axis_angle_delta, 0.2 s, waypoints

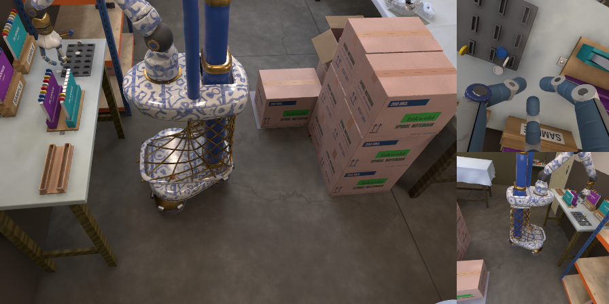R 506 -122 881, -2 0 -100, 16 99 0, 21, tips 0 -18 146, 16 9 147, -16 10 147. Base. Camera -14 1177 1915, -12 -58 -80, -99 13 6

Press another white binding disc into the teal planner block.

position: 0.9 -3.8 -3.2; rotation: -0.29 -0.12 -0.95 1.6; gripper: 2.1; index: 0.0 0.0 0.0; middle: 0.0 0.0 0.0
base: 0.0 0.0 0.0
